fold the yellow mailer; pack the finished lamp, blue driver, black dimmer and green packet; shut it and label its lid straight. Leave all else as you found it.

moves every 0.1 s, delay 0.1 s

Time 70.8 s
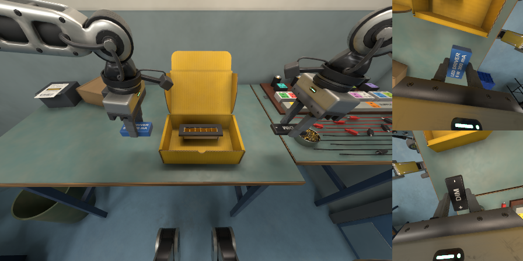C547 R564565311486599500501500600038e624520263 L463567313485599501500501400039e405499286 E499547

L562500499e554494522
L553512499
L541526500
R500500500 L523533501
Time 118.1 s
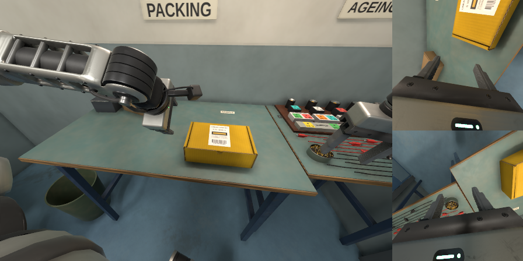C538 R590562303502598517407495537067e623521231 L483556335510574566489567426080e406510306 E522538

L499500500
hold
hold
hold
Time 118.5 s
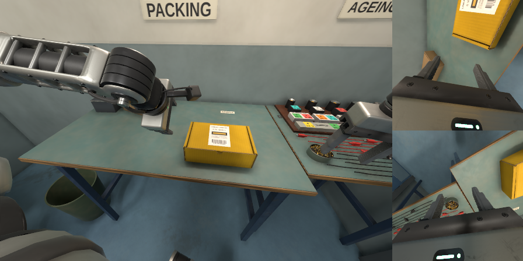C538 R590562303502598517407495537067e623521231 L482556335509575566489567426080e406510306 E522538

hold
hold
hold
hold
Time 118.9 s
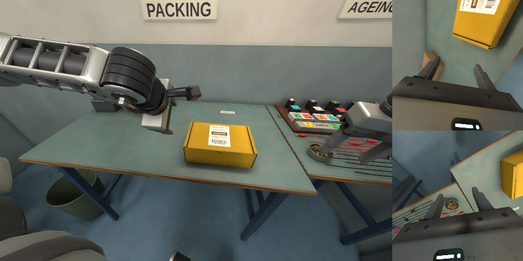C538 R590562303502598517407495537067e623521231 L482556335509575566489567426080e406510306 E522538

done
